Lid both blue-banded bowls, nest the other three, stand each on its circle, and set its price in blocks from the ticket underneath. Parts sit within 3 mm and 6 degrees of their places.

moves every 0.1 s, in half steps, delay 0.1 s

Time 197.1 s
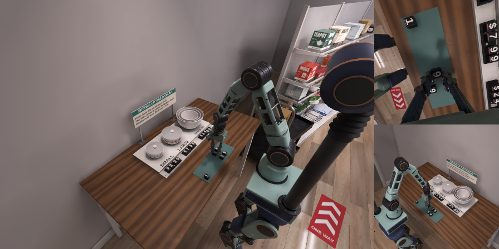C538 R548717456500600500419500559029e569570415

R493498606e486530549
R495498605
R492498604
R491498602
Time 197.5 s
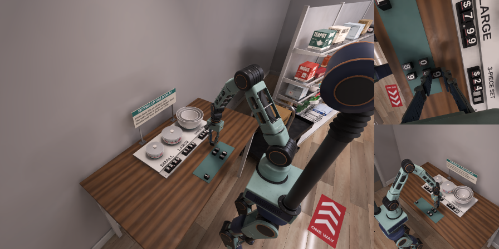C538 R547716479500600500419500559029e565577426

R492498604
R492498604
R492498604
R494502603e493554552
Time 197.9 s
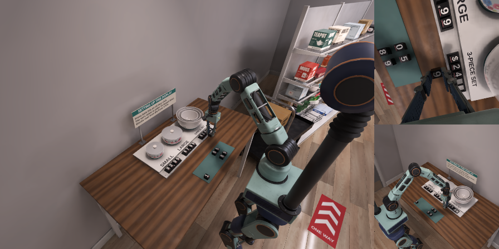C538 R545715502500600500419500559029e564586438

R493506601
R493512582
R495516560
R497512533
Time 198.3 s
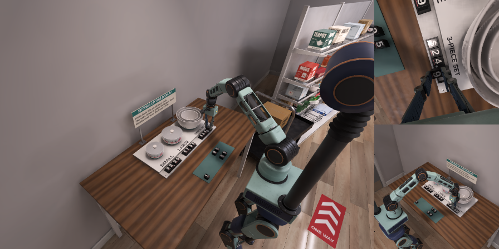C538 R544717522501600500419501559029e563599450

hold
hold
hold
R500518500
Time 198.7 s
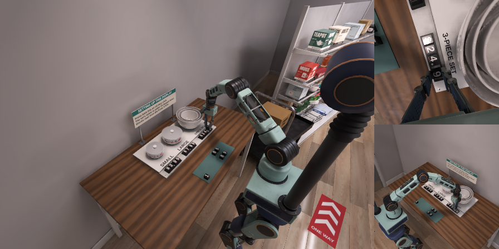C538 R544718525500600501419500559029e563602452

R500534500
R500534500
R500522500
R502514499
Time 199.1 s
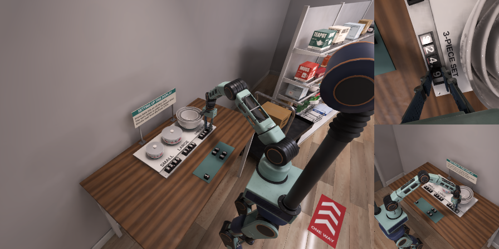C538 R543724525500600501419500559029e562605454

R500508500500500500510
R500502500500500500508
hold
hold
